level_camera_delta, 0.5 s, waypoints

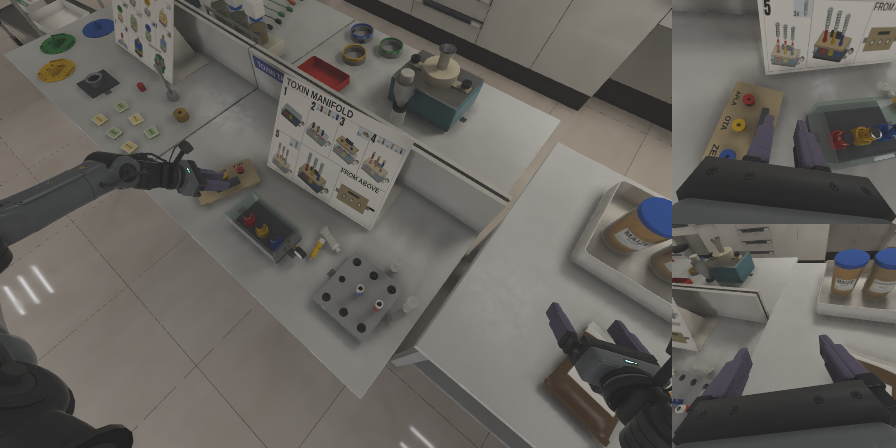R 441 557 93, 24 58 78, 95 0 -30, 94. L -337 737 519, 60 71 38, 54 0 -84, 30. Base. Head 29 63. Camera 836, 0 89 46, 100 0 0

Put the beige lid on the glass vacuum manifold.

R499500500500499500500 L469525527500508500500 B500500500 E505501
